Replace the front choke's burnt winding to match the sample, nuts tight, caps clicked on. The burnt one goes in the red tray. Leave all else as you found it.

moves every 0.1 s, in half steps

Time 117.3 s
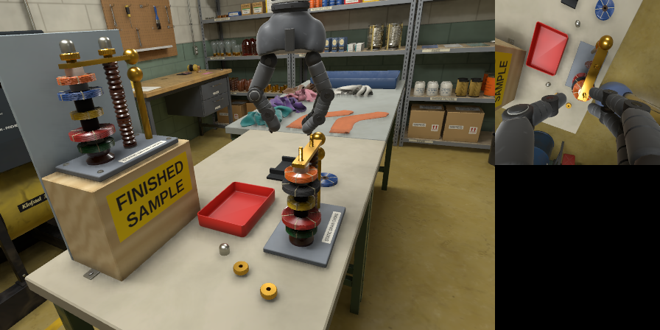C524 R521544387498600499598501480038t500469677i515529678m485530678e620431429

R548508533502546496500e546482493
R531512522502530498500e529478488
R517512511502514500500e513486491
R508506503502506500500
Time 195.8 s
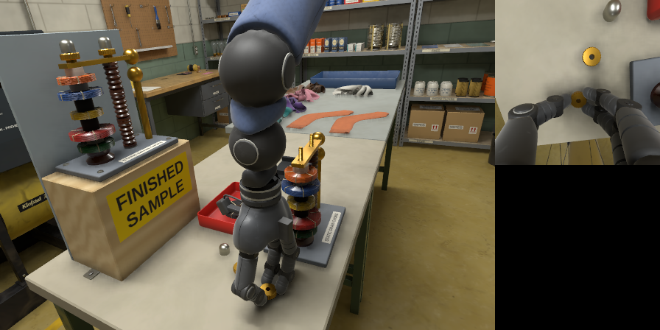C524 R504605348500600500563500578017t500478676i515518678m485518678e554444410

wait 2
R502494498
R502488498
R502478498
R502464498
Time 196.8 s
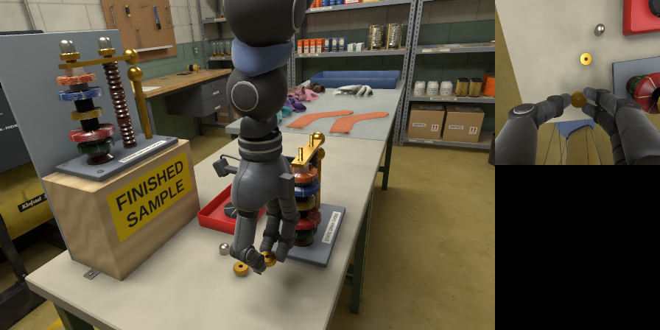C524 R505586350499600500560501580017t500479676i515518678m485518678e564434411

R513400517500484498500
R515402521500478498500
R518408527500472498500
R522414533502466498500
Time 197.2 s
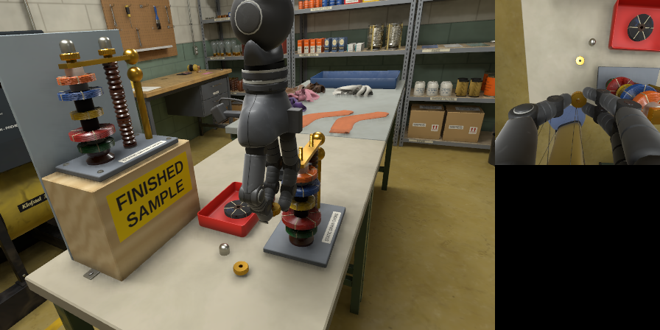C524 R508565355499600499544501590017t500479676i515518678m485519678e581424414

R527420538502460498500e575480517
R529428542502454498500
R531436548500450498500
R534444554502446498500
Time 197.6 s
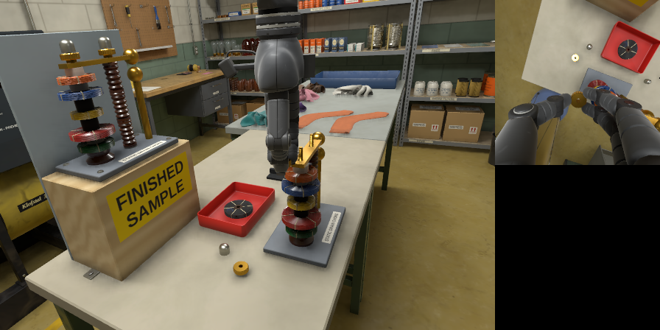C524 R514551366499600499511501599017t500479676i515518678m485519678e599421418

R538456558502442498500
R538466558502440498500
R536480554502444498500
R531494546502452498500
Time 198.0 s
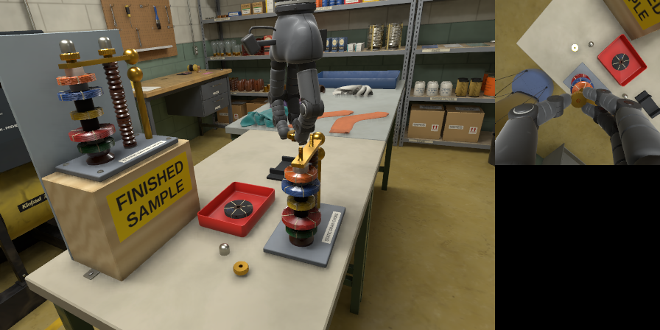C524 R522545378499600499469500595017t500479676i515518678m485519678e615421422

R520506529502468498500
R509512515502484500500
R504508506502494500500
hold
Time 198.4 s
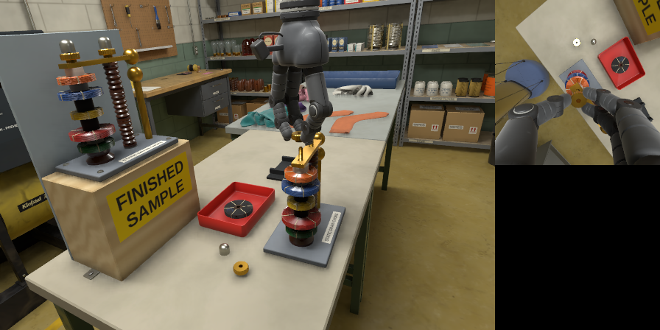C524 R523547382500600500458500591017t500479676i515518678m485519678e618423423

hold
hold
R502500496500492500500
R502504496500484500500
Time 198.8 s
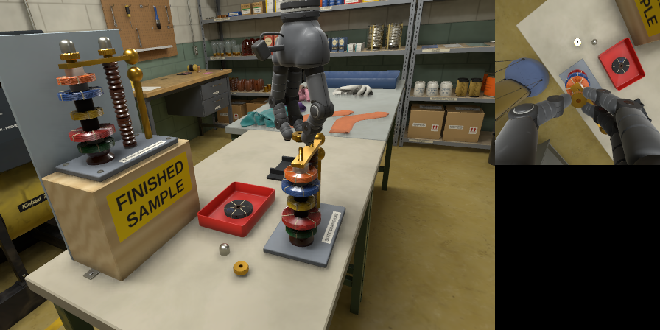C524 R523547381500600500456500590017t500479676i515518678m485519678e618423423

R502506496500480500500
R502506496500480500500
R502508496500486500500e495512508
R504510496e493516508
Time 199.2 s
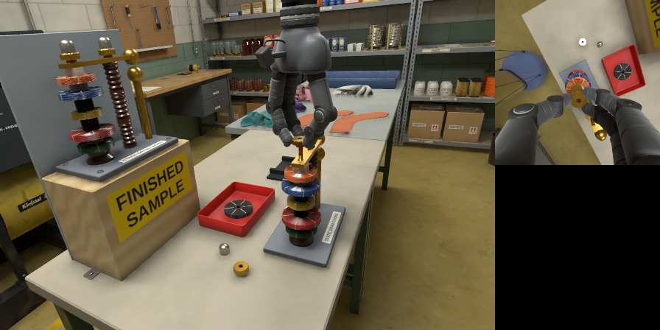C524 R523550381500600500444500583017t500479676i515518678m485519678e617424424

R502512496e495516508
R502514498e495514508
R502514498e493514508
R502514496e493514508
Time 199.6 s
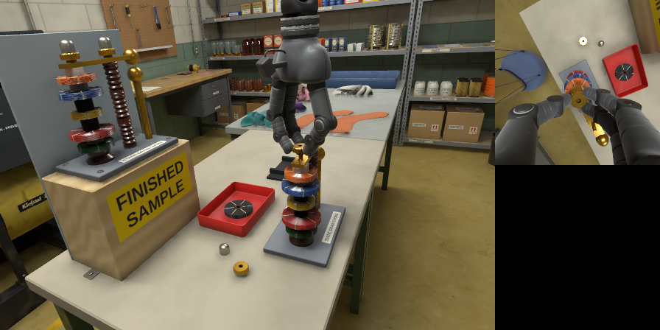C524 R523554381500600500444500583017t500479676i515518678m485519678e615425425

R502512498e494514506
R502508498e496512506
R502504498e498510506
Re500510506
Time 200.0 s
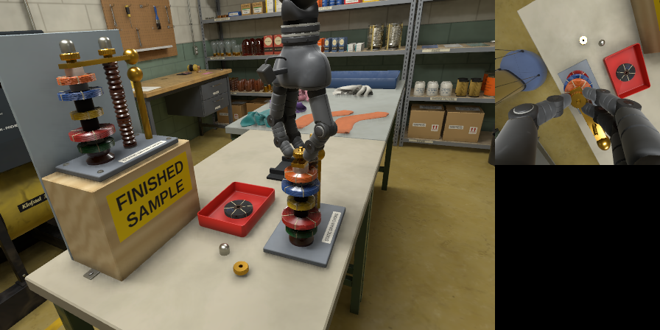C524 R524556381500600500444500583017t500478676i515518678m485518678e614426425

hold
hold
R502498496500510500500t500511496i500492497m500492497
R500498496500524500500i500491497m500491497
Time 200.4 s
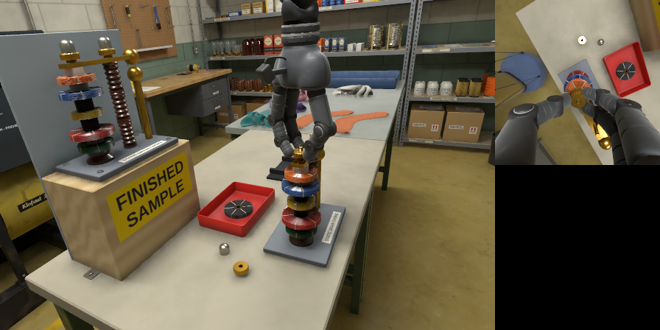C524 R524556381500600500449500586017t500478676i515517678m485518678e615427425

R500498498500548500500
R500498498500570500500
R500498496500586500500t500512496
R500498496500594502500
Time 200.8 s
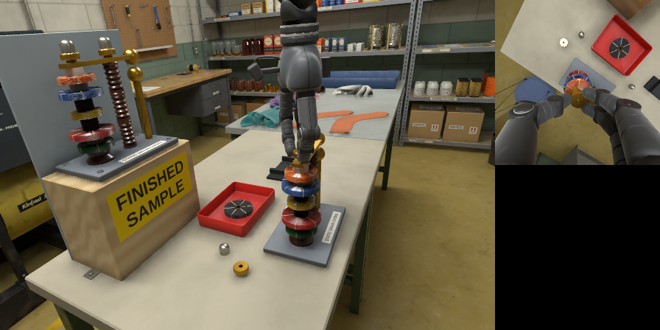C524 R523556381500600500500500600016t500479676i515517678m485518678e614428426

R500498498502596502500
R500498498500598500500e499522512
R500500498500598500500
R500498498500598500500
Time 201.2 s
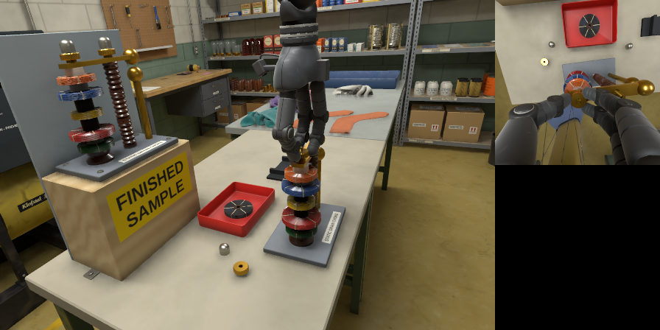C524 R523556381500600500566500575016t500479676i515517678m485518678e614431428

R500498498500596502500
R500500498500598502500
R502498500500598500500e499522512
R502498500500598500500
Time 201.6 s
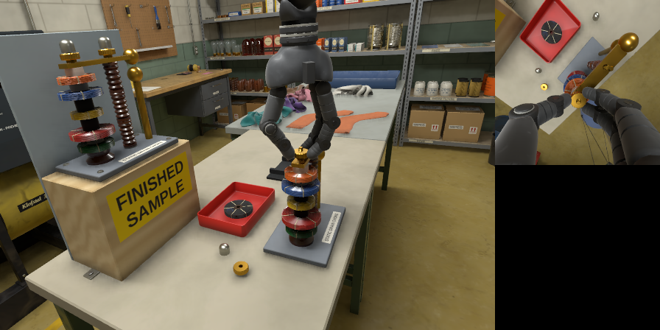C524 R523556382500600500599500512016t500479676i515517678m485518678e614433430

R502500498502598500500
R502498498502596500500
R502498498500596502500
R502500498500596502500e505528516
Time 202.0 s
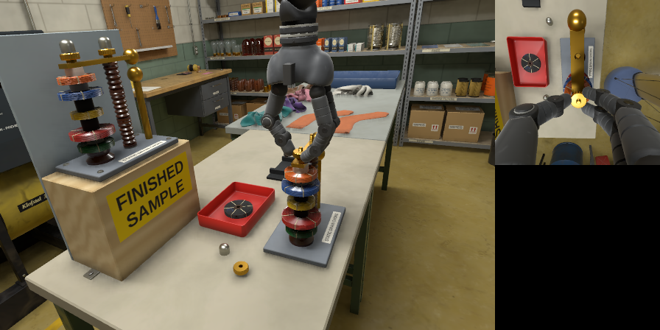C524 R523556382500600500581500442016t500479676i515518678m485518678e614436431

R504498498500594500500
R502498498500594500500
R502500498502596500500
R504498498502598500500
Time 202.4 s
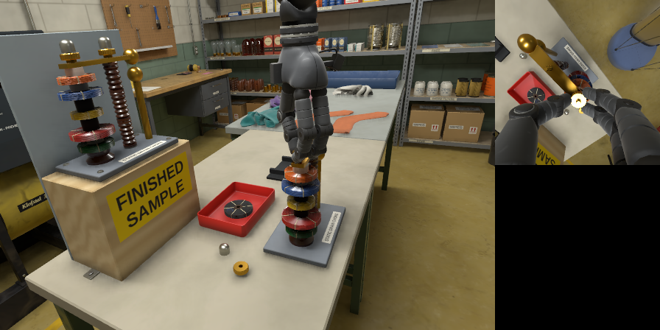C524 R523556382500600500532500405016t500479676i515518678m485518678e614438432

R504498498500598502500
R504500498500596502500e505526512
R504500496500596500500
R502498496500594500500
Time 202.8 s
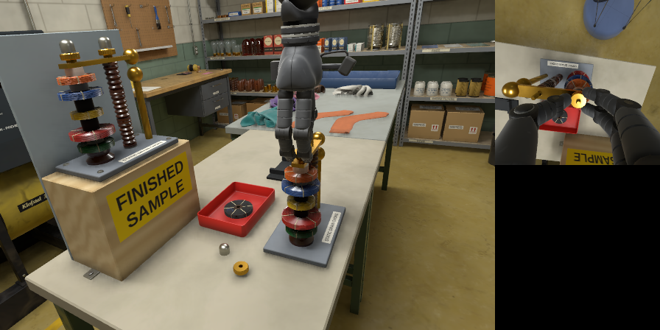C524 R524556382500600500453500412016t500479676i515517678m485518678e615441434

R502498496502594500500
R502498496502594500500e499484492
R502498496500592502500e503482490
R502498496500594502500
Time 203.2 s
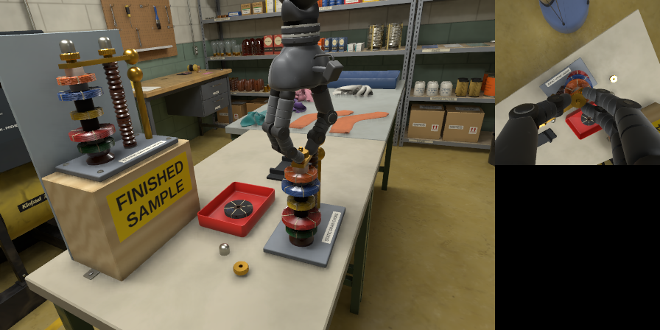C524 R524556382500600500407500463016t500478676i515517678m485518678e615438432

R502500496500596502500
R502500496500598500500
R502498496500592500500
R500498496500582500500e501484492
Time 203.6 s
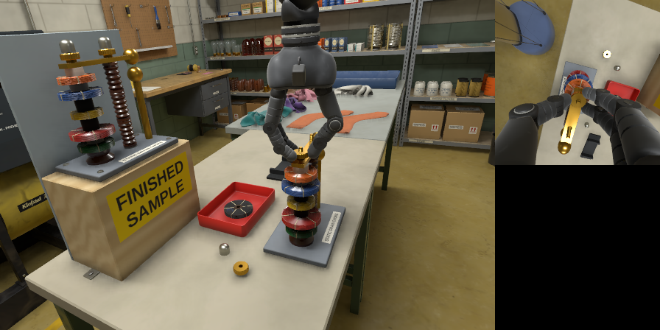C524 R524556381500600500405500533016t500479676i515517678m485518678e615439433

R500498496500566500500
R502498496500538500500
hold
hold
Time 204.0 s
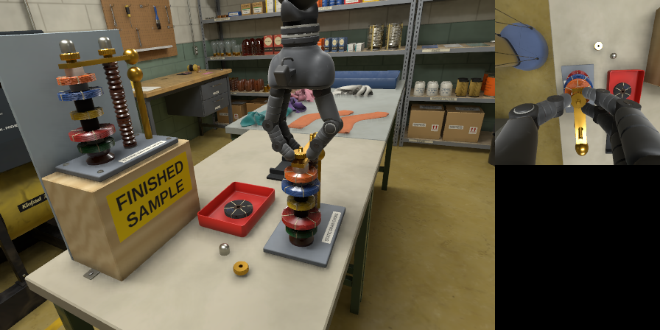C524 R524556381500600500416501554016t500478676i515517678m485518678e615436431

Rt500511496i500492497m500492497
R502498498502496500500t500505498i500496499m500496499
R502496498502494500500t500499500i500501500m500501500
R502496498500490500500t500498500i500502500m500502500
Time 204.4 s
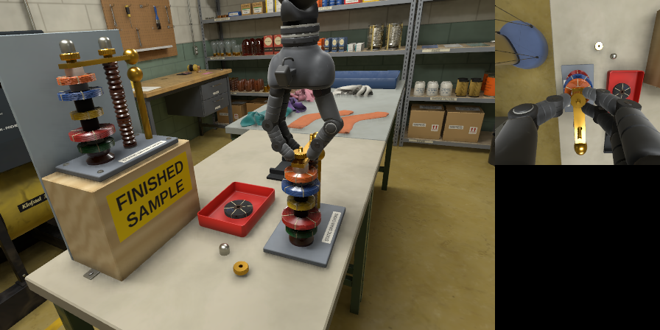C524 R524556381500600500414500552019t500477676i515518678m485519678e614436431

R504496498500482500500t500498500i500503500m500503500
R504496498500460500500t500497500i500504500m500504500
R502496498500438500500t500497500m500504500
R502498498500420500500t500498500i500503500m500503500
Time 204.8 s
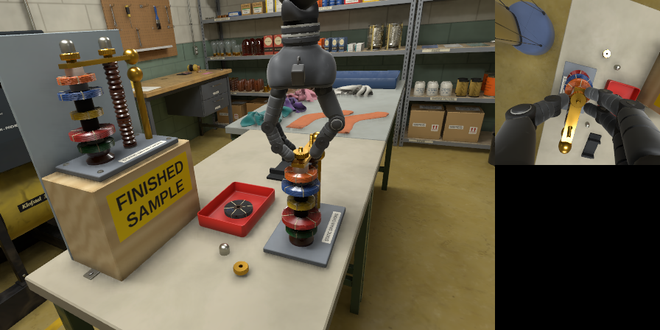C524 R524556382500600500402500519026t500474676i515522678m485523678e615435430

R502498498500410500500i500503500m500503500
R502496498500408500500i500503500
R502496500500406500500
R502496500500406500500
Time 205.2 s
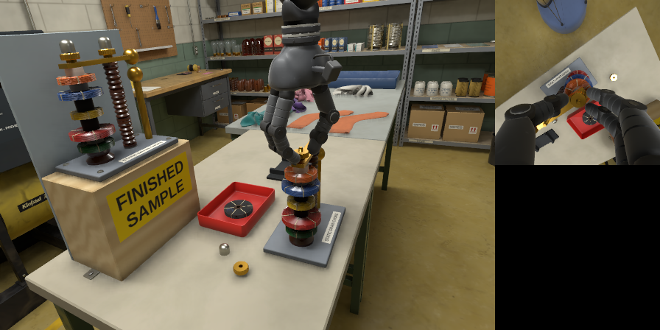C524 R524556382500600500413500451029t500473676i515525678m485525678e615433429

R502498498500406500500
R500498498500406498500
R500496498500408498500
R500496498500408500500
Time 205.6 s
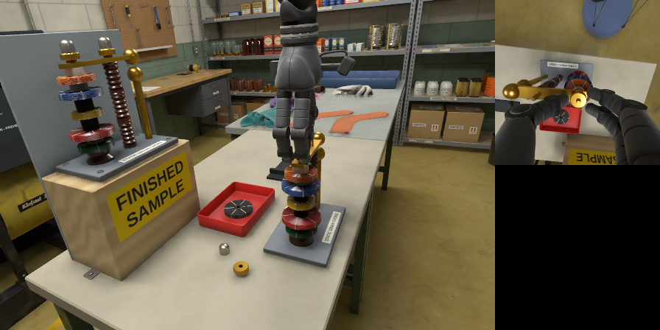C524 R523556382500600500466500406029t500473676i515525678m485525678e615430427

R502496498500408500500
R502498498500408500500
R500498496500406500500
R500496496500406500500
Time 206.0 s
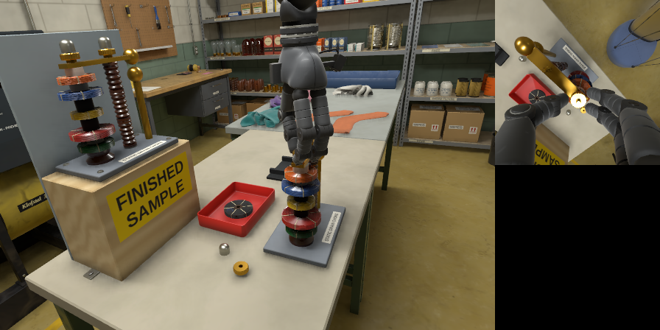C524 R523556382500600500536500407029t500473676i515525678m485525678e614427425

R502496498500408500500
R502496498500408500500
R502496496500408500500
R500496496500404500500
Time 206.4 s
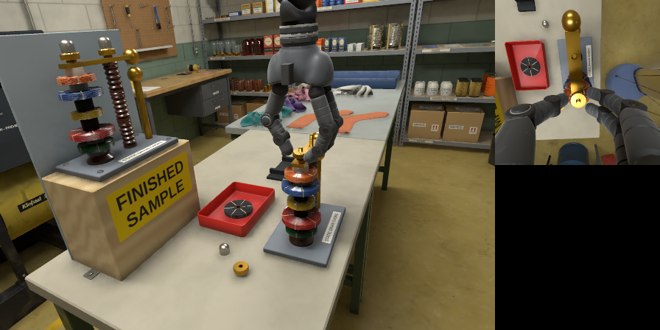C524 R523556382500600500588500452029t500473676i515525678m485525678e614424423

R500498496500406500500
R502498496500406500500
R502496496500404500500
R502496496500404500500
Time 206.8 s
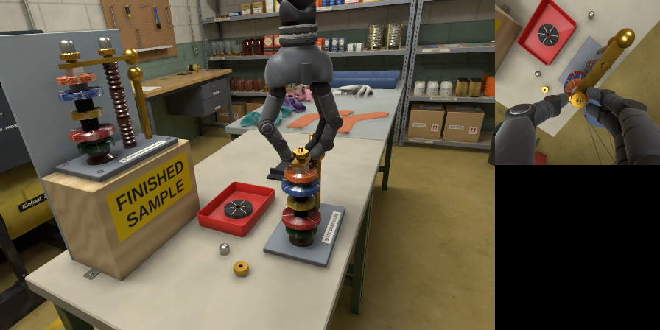C524 R523556381500600500597500522029t500473676i515525678m485525678e613421421

R504496496500406500500
R504496496500406500500
R502496498500408500500
R502498498500408500500
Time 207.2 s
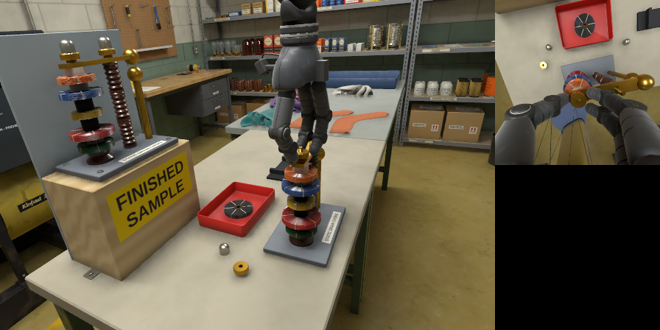C524 R523556381500600500560500580029t500473676i515525678m485525678e613417418

R504498496500406500500
R504496496500406500500
R504496498500408498500
R504496498500406498500
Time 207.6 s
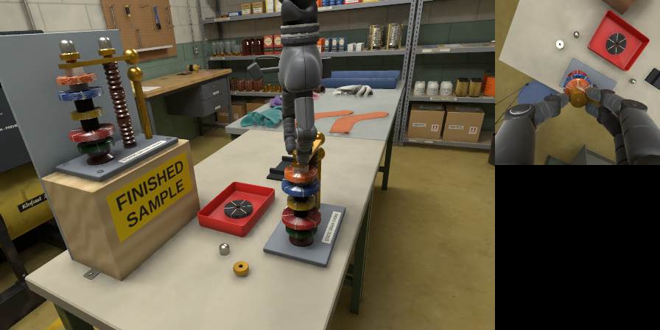C524 R523556381500600500492500600029t500473676i515525678m485525678e613414416

R502498498500410500500
R504498498500422500500
R504496498500438500500
R502496498500466500500
